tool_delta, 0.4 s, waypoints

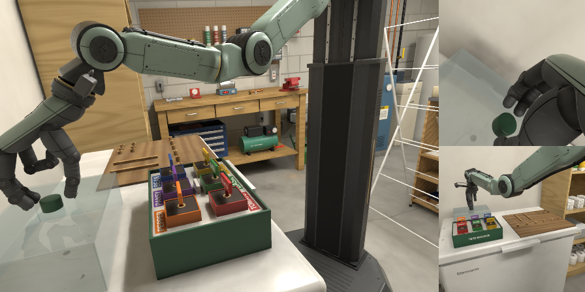R -307 179 375, 0 100 0, -96 0 -28, 42, tips 19 26 149, 31 87 150, 9 86 150, -14 49 80. Base. Camera 297, -2 30 95, 100 8 0

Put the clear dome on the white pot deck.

R500500510500500500485t500507500i500493500m500491500r500500499 B500500500
